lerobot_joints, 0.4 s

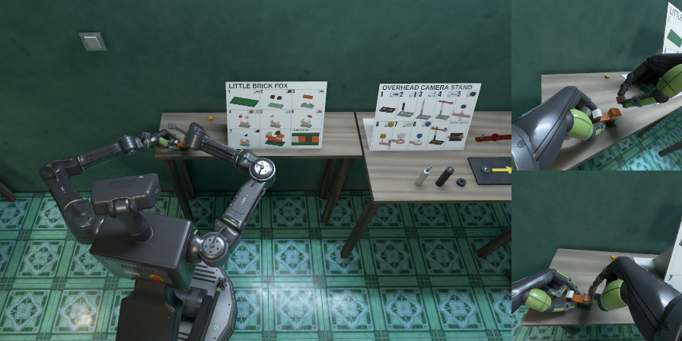R joints 96 23 -92 97 56 -61 102, 560 51 853, 9 49 -87, 99 -12 3, 3, tips 16 35 124, 15 61 125, 7 44 65, -10 42 58, -21 41 52. L joints 74 55 -82 106 62 -28 82, 551 100 800, 7 -77 -64, -100 -6 -3, 3, tips 16 -35 124, 16 -60 125, 6 -45 63, -10 -43 56, -22 -42 50. Torso joints 220. Base. Camera -354 -431 2108, 54 10 -84, 19 -98 0
{"right_j1.pos": 96.3, "right_j2.pos": 22.5, "right_j3.pos": -91.8, "right_j4.pos": 97.2, "right_j5.pos": 56.1, "right_j6.pos": -61.1, "right_j7.pos": 102.2, "right_grip.pos": 3, "right_thumb_x.pos": 15.7, "right_thumb_y.pos": 34.9, "right_thumb_z.pos": 124.3, "right_index_x.pos": 15.5, "right_index_y.pos": 61.5, "right_index_z.pos": 125.2, "right_middle_x.pos": 6.8, "right_middle_y.pos": 43.9, "right_middle_z.pos": 65.1, "right_ring_x.pos": -9.5, "right_ring_y.pos": 41.9, "right_ring_z.pos": 57.7, "right_little_x.pos": -21.4, "right_little_y.pos": 40.5, "right_little_z.pos": 52.5, "left_j1.pos": 74.1, "left_j2.pos": 54.8, "left_j3.pos": -82.2, "left_j4.pos": 106.2, "left_j5.pos": 61.9, "left_j6.pos": -28.2, "left_j7.pos": 82.2, "left_grip.pos": 3, "left_thumb_x.pos": 15.9, "left_thumb_y.pos": -34.6, "left_thumb_z.pos": 124.2, "left_index_x.pos": 16.2, "left_index_y.pos": -60.0, "left_index_z.pos": 125.0, "left_middle_x.pos": 6.4, "left_middle_y.pos": -45.2, "left_middle_z.pos": 62.7, "left_ring_x.pos": -10.0, "left_ring_y.pos": -42.6, "left_ring_z.pos": 55.7, "left_little_x.pos": -21.9, "left_little_y.pos": -42.0, "left_little_z.pos": 50.5, "t1.pos": 220.4, "forward.pos": 0.0, "left.pos": 0.0, "turn_left.pos": 0.0}

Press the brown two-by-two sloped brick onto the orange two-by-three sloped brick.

{"right_j1.pos": 95.1, "right_j2.pos": 25.0, "right_j3.pos": -91.8, "right_j4.pos": 93.8, "right_j5.pos": 65.7, "right_j6.pos": -50.0, "right_j7.pos": 83.0, "right_grip.pos": 0, "right_thumb_x.pos": 17.1, "right_thumb_y.pos": 42.1, "right_thumb_z.pos": 122.2, "right_index_x.pos": 16.5, "right_index_y.pos": 54.8, "right_index_z.pos": 123.2, "right_middle_x.pos": 6.7, "right_middle_y.pos": 43.9, "right_middle_z.pos": 64.9, "right_ring_x.pos": -10.0, "right_ring_y.pos": 41.5, "right_ring_z.pos": 57.9, "right_little_x.pos": -20.9, "right_little_y.pos": 39.7, "right_little_z.pos": 53.2, "left_j1.pos": 74.0, "left_j2.pos": 54.8, "left_j3.pos": -82.2, "left_j4.pos": 106.1, "left_j5.pos": 61.7, "left_j6.pos": -28.1, "left_j7.pos": 82.3, "left_grip.pos": 0, "left_thumb_x.pos": 17.0, "left_thumb_y.pos": -48.1, "left_thumb_z.pos": 120.1, "left_index_x.pos": 17.4, "left_index_y.pos": -47.6, "left_index_z.pos": 120.7, "left_middle_x.pos": 6.3, "left_middle_y.pos": -44.7, "left_middle_z.pos": 63.0, "left_ring_x.pos": -10.1, "left_ring_y.pos": -42.8, "left_ring_z.pos": 55.7, "left_little_x.pos": -21.5, "left_little_y.pos": -42.0, "left_little_z.pos": 50.4, "t1.pos": 221.7, "forward.pos": 0.0, "left.pos": 0.1, "turn_left.pos": 0.0}
